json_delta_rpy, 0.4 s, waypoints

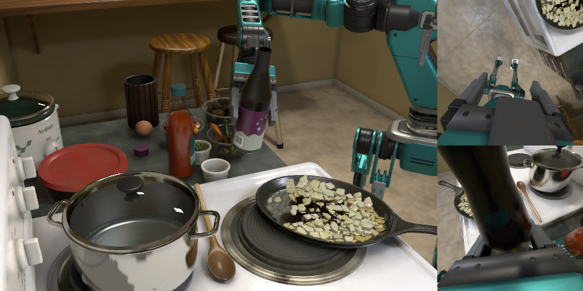R 477 -362 131, 75 32 -59, 47 -88 12, 69. L 347 -7 262, 0 0 -100, 0 -100 0, 94. Camera 1327 -65 544, -81 -36 -47, -41 91 0

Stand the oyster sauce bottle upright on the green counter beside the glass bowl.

{"right": {"position": {"x": -19.4, "y": -8.4, "z": -35.8}, "rotation": {"roll": 8.7, "pitch": -2.3, "yaw": -2.0}, "grip": 0.63}, "left": {"position": {"x": -0.4, "y": 0.3, "z": 0.2}, "rotation": {"roll": 0.0, "pitch": -0.1, "yaw": 0.0}}}
